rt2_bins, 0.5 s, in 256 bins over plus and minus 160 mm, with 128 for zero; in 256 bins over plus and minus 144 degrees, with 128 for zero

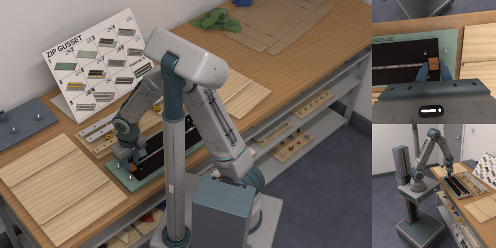R 148 402 43, 1 1 -100, -88 48 0, 30. Base. Camera -816 -141 1379, 65 23 -72, 34 -94 0

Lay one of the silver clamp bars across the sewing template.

0 173 153 147 128 128 108 183 128 128 128
